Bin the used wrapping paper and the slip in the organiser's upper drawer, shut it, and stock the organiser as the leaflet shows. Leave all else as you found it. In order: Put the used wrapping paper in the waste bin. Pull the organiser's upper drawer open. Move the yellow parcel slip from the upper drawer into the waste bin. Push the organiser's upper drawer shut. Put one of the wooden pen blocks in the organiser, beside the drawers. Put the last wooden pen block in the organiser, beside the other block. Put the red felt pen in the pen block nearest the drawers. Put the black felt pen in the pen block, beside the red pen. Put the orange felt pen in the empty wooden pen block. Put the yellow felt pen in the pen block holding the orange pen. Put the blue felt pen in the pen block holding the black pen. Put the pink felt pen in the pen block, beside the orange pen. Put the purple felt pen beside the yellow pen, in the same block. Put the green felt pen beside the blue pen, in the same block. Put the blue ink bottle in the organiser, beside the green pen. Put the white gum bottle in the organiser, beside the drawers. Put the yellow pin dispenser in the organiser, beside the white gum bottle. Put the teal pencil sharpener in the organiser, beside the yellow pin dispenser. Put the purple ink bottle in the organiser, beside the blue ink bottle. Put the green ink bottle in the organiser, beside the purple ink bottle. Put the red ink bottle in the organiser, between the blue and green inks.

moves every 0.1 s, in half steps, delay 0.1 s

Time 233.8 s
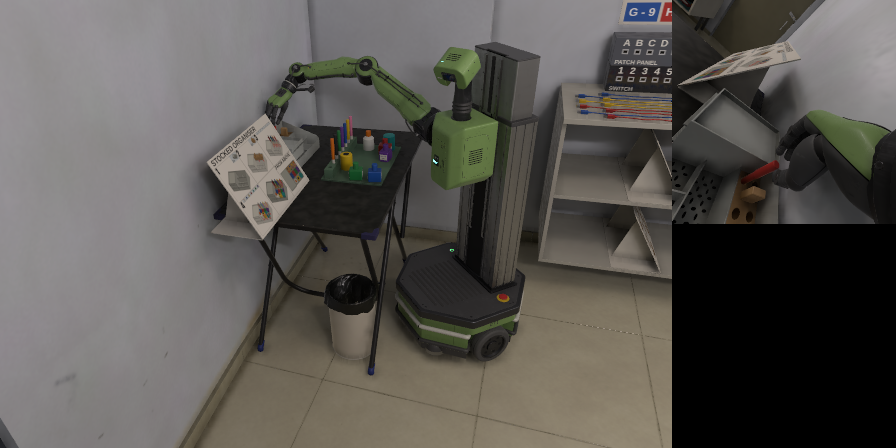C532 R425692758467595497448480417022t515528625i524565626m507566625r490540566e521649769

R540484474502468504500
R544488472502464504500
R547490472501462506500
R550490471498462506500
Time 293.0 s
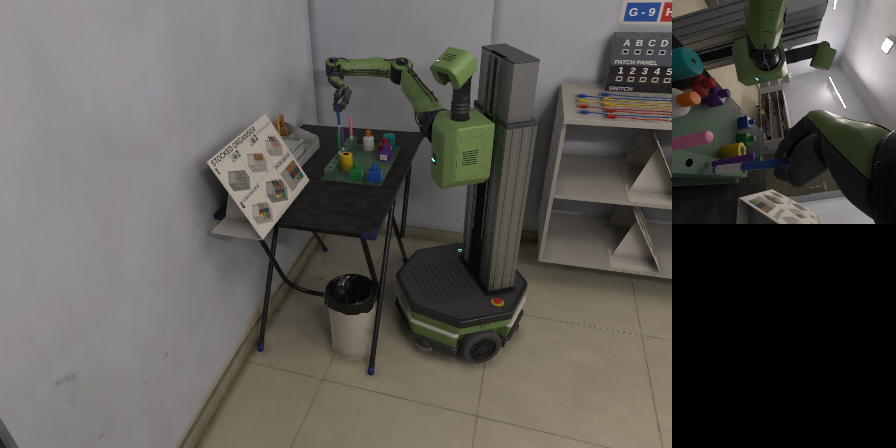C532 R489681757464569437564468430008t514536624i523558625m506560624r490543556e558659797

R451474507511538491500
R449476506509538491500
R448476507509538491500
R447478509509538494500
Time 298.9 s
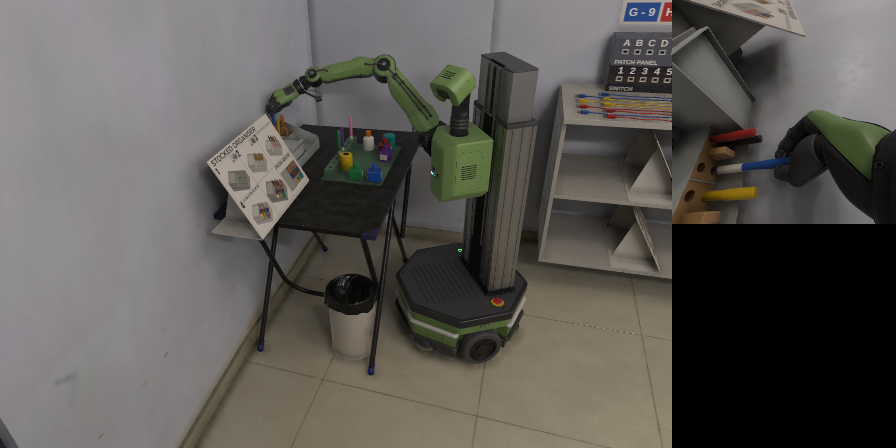C532 R423687770438573530437477426008t514535624i523557625m506559624r490543555e538649771

R500512500
R500512500
R500508500
hold
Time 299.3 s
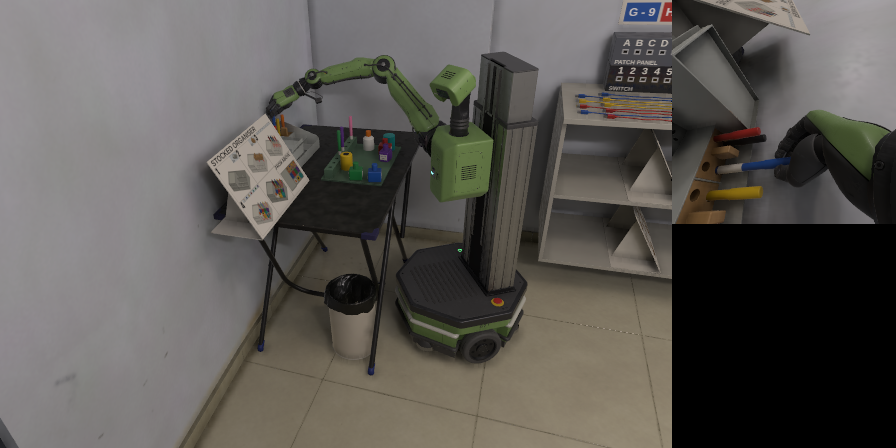C532 R423689770438573530437477426008t514535624i523557625m506559624r490543555e538650771

hold
hold
hold
R500516500498502499500
R500534497
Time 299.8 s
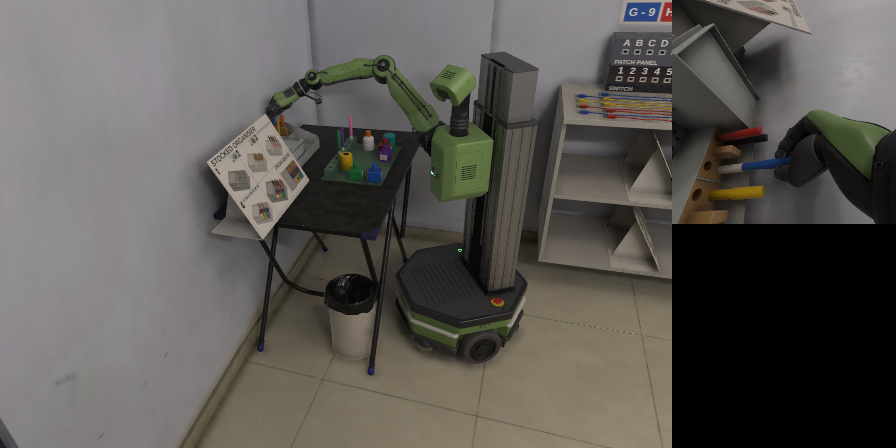C532 R423690770438573530437477426008t514535624i523557625m506559624r490543555e538650771

R498546499500504500500
R500544500500504500500
R500536500
R501526498500502500500
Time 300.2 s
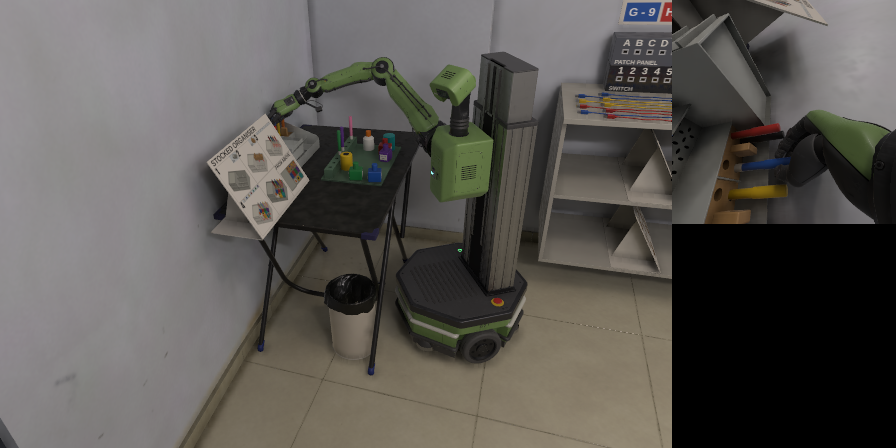C532 R423699770440573531435477428008t514535624i523557625m506559624r490543555e537652773

R501514498
hold
R500500500
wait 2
Rt501507498i500496499m500497499
Rt499500500i500499500m500499500
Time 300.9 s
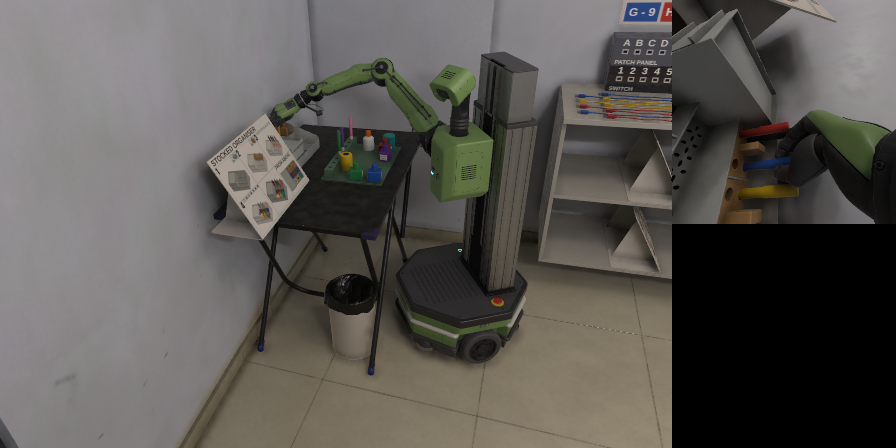C532 R423702770440573532434477428008t514535624i523557625m506559624r490543555e537653774

Rt500499500i500502500m500502500
Rt500498500i499503500m500503500
Rt500497500i500504500m500504500
Rt500497500i500504500m500503500
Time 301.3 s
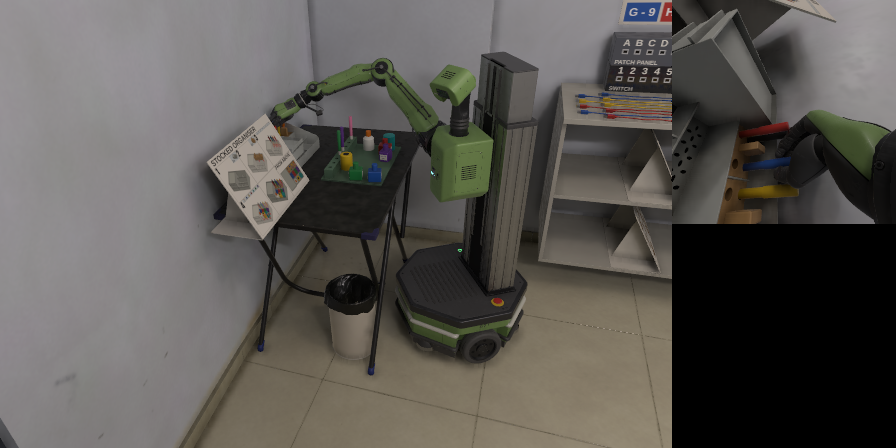C532 R423702770440573532434477428013t514533624i523560625m506562624r490543555e537653773

Rt500496500i500504500r500499503
Rt501497500m500501501r500499505
Rm500501501r500499505
Rr500499506
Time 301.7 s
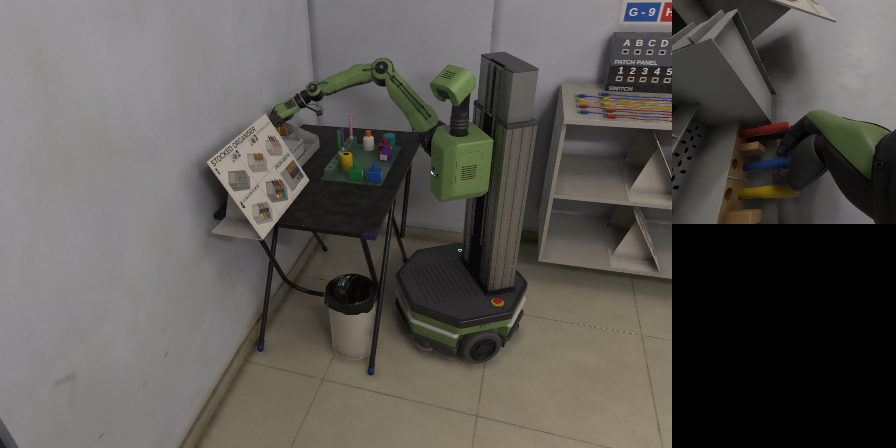C532 R423702770440573532434477428021t515529624i523564625m506564625r490542559e537653773

R500490500i500501500r500499505
R500470500500498500500r500499504
R500454500499496502500
R501446498
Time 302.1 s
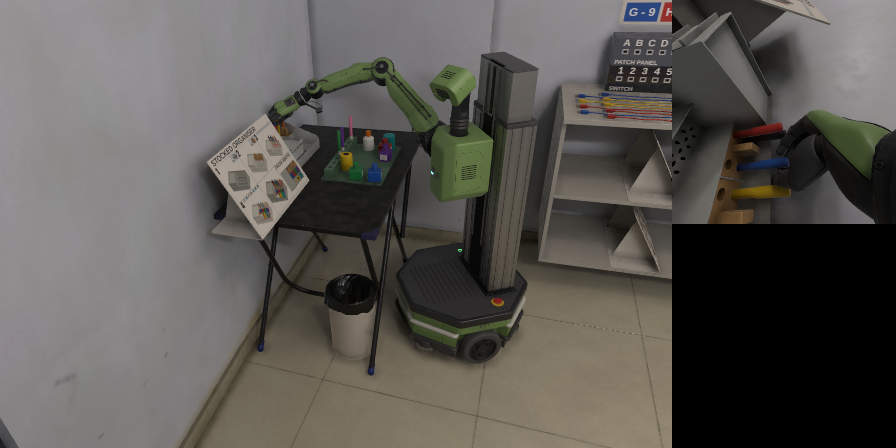C532 R422698770439573531435477427022t515528624i523565625m506565625r490541565e537653773

R510454497498494499500
R524470490500486497500m500501500
R538486478499480494500
R548494460500474490500
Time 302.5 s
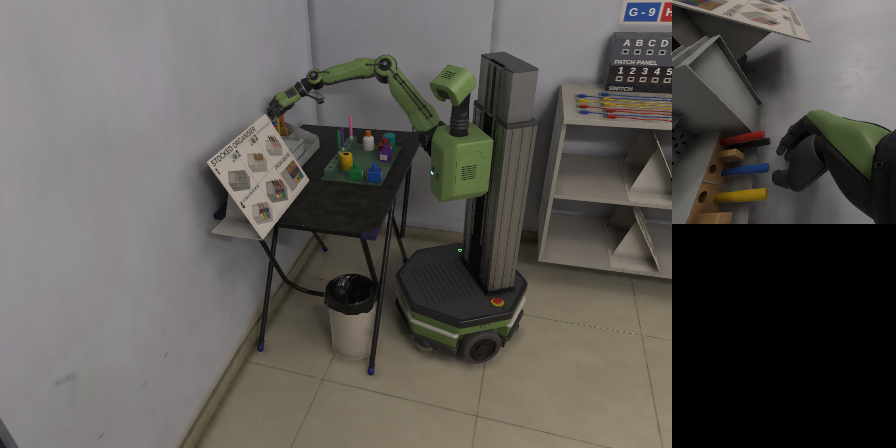C532 R426690769438574526440477423022t515528624i523565625m506565625r490541566e540650773

R554498448504468488500
R558502446504466488500
R560506447504464488500
R564506447504464488500
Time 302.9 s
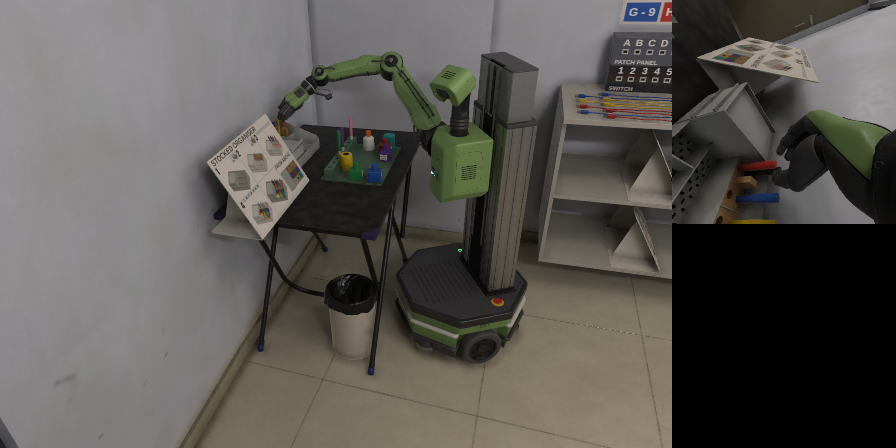C532 R437690758439578513458483411022t515528624i523565625m506566625r490541566e545648775

R566504449504464491500
R568504453504464491500
R567504457504464491500
R565504460503466492500
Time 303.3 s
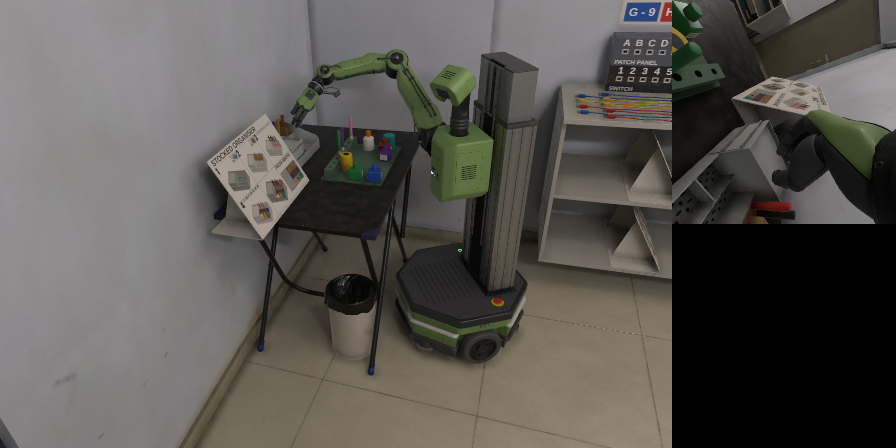C532 R450691746443582501482488402022t515528624i523565625m506566625r490541566e550647777

R558502467502472494500
R543502477501478496500
R526502487500486497500
R512502494
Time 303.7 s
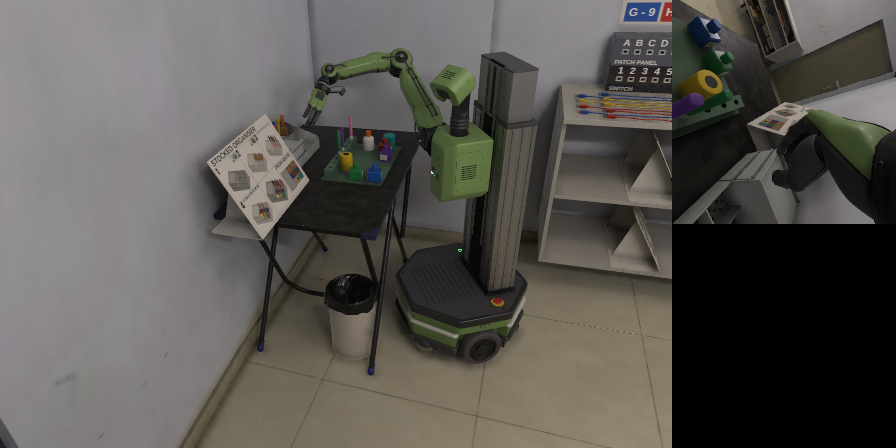C532 R461691740447584491500490401022t515528624i523565625m506566625r490541566e554647779

hold
hold
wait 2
B500500496
B500500484
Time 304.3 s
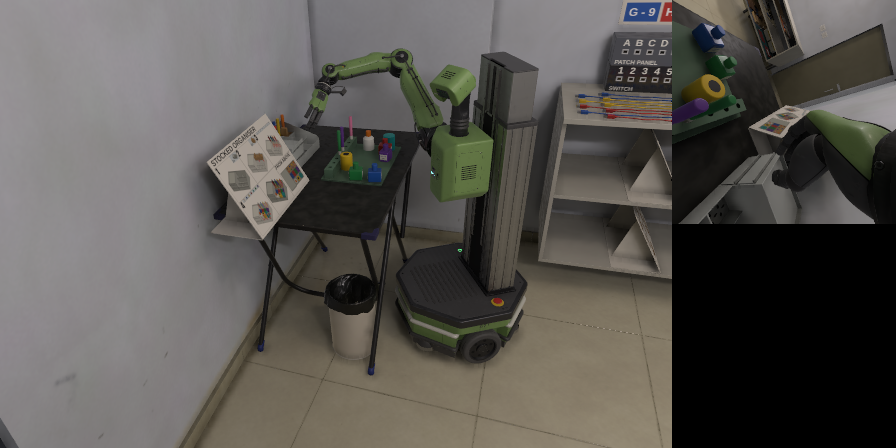C532 R462691739447584490501489401022t515528624i523565625m506566625r490541566e555647779

B500500466
R500498503 B500500449
B500500438
B500500432
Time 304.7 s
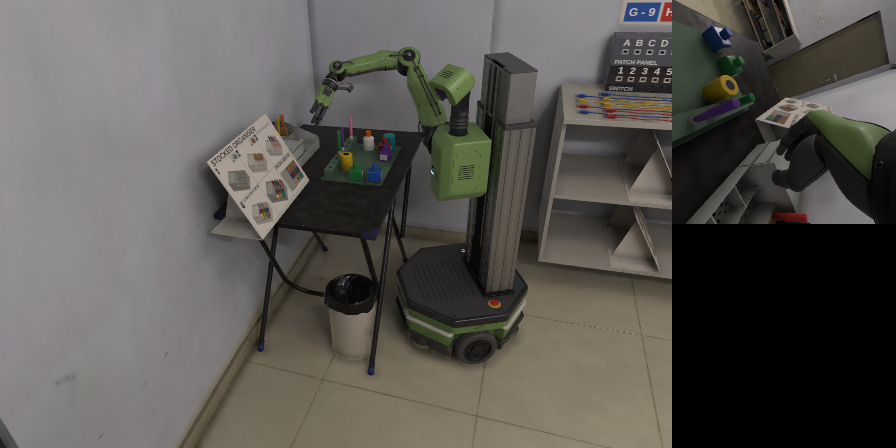C532 R469691755447584496490490401022t515528624i523565625m506566625r490541566e563647783

B500500432
B500500437
B500500448
B500500463
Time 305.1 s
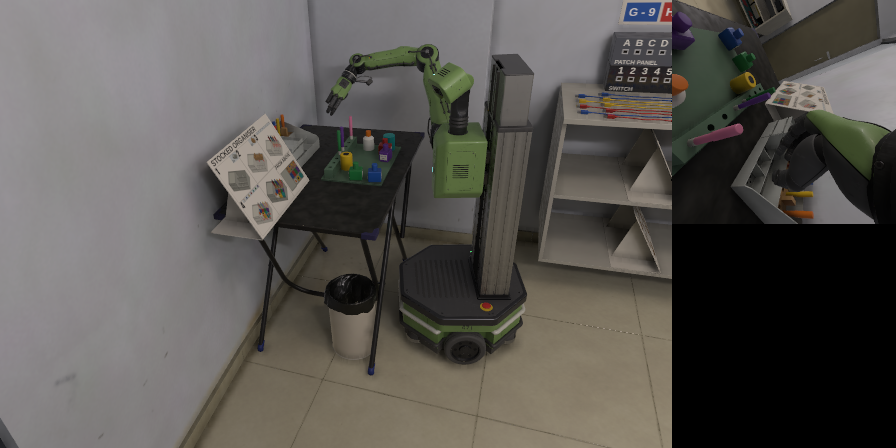C532 R485691780447584506472489405022t515528624i523565625m506566625r490541566e583647790

B500500481
hold
R500500497
R500500497
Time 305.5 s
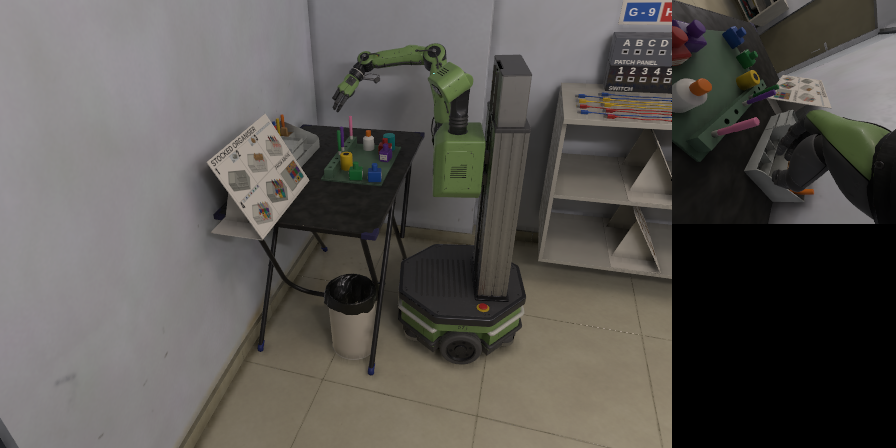C532 R490691787447584509467489406022t515528624i523565625m506566625r490541566e591647792

hold
hold
hold
R510494490500494500500t500496500i500503500m500503500
R522486479500488500500
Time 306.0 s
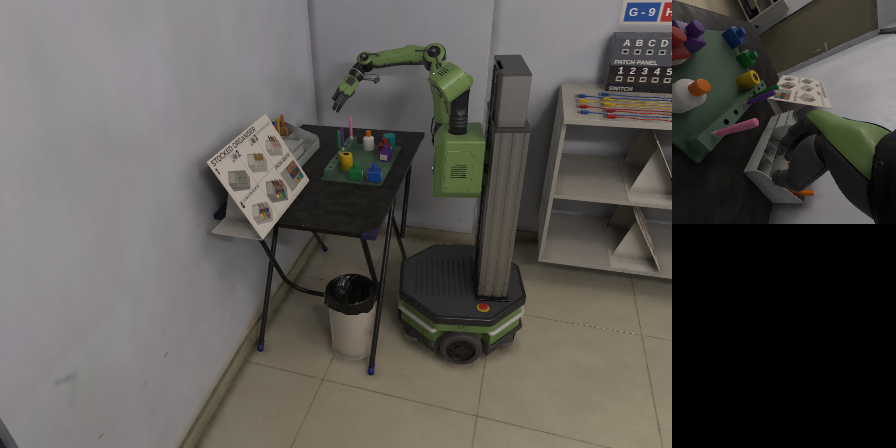C532 R490691786447584509467489406022t515528624i523565625m506566625r490541566e591647792

R535480468503480500500
R542480461504476498500t500499500
R543488460502474497500
R541498466500476497500
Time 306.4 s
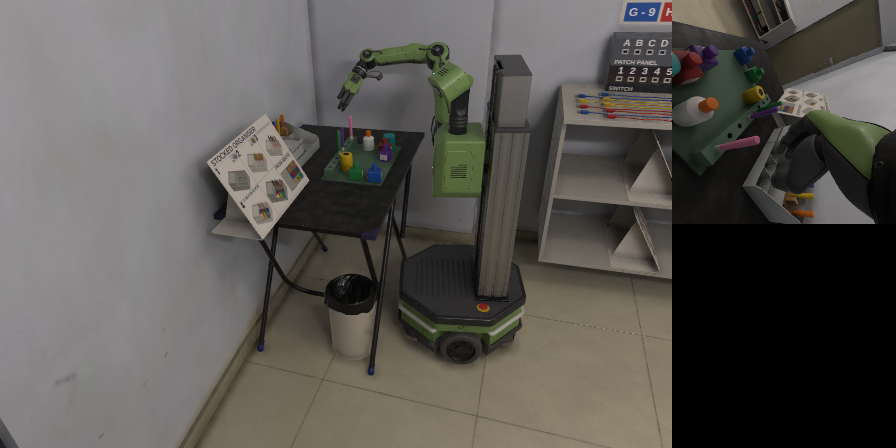C532 R496688780447585504479491403029t515525624i523568625m506569625r490541566e594646791

R529512476500480497500
R516520484498486496500
R506516492
hold
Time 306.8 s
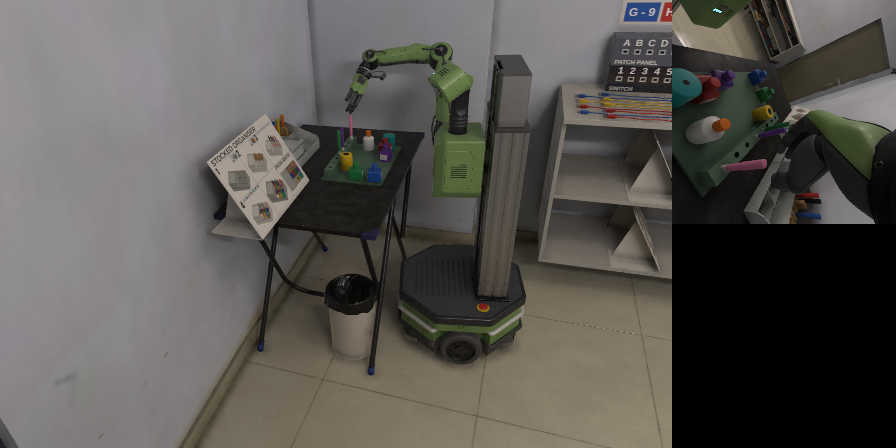C532 R502689774448585496493491401029t515524624i523568625m506569625r490541566e597646792

hold
hold
hold
R500514503500494500500
R500528503500490500500
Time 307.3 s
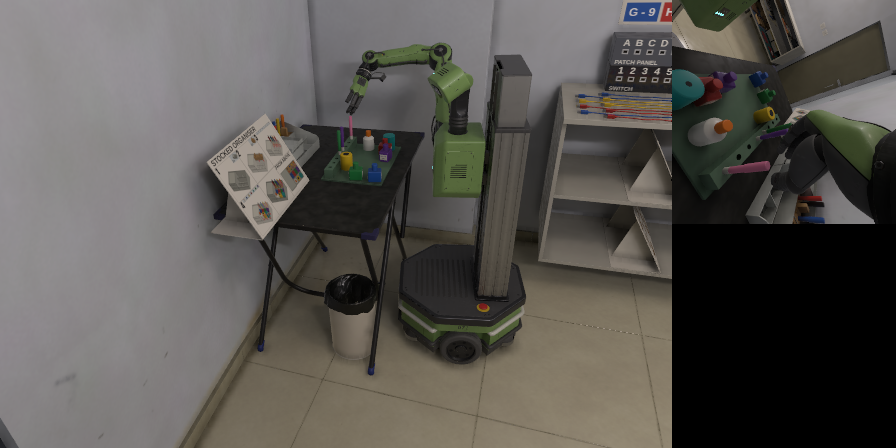C532 R503690774449586495494491401029t515524624i523568625m506569625r490541566e596647792

R500536503498488499500
R499536502498490499500
R500530500500492500500
R500524500501492498500
